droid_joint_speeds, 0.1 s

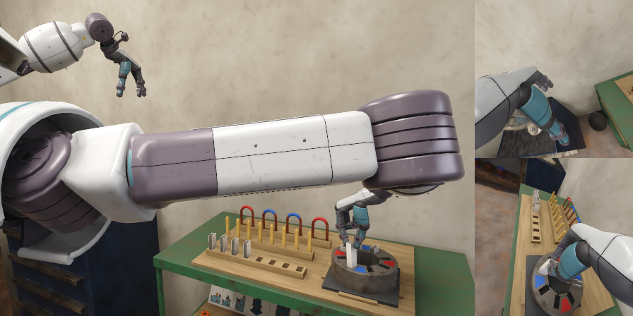R joints -32 101 28 81 134 -60 -67, 590 -644 154, -11 -2 -99, 63 77 -9, 1, tips 21 42 153, 24 73 155, 9 55 79. L joints 129 41 -81 88 -100 90 -134, 771 180 592, 0 0 -100, -100 0 0, 119, tips 21 14 152, 30 -130 154, 6 -130 154. Torso joints 528. Base. Camera -310 -596 582, 93 30 -20, 30 -95 -3

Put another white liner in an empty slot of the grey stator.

[0.06, -0.22, 0.04, 0.07, -0.01, 0.07, -0.15, 1.00, 0.000, 0.000, 0.000, 0.000, 0.000, 0.000, 0.000, 0.000, 0.000, 0.00, 0.00, 0.00, 0.01, 0.00, 0.00, 0.01, 0.00, 0.000, 0.000, 0.000, 0.000, 0.000, 0.000, 0.000, 0.000, 0.000, 0.000, 0.000, 0.000, 0.00]
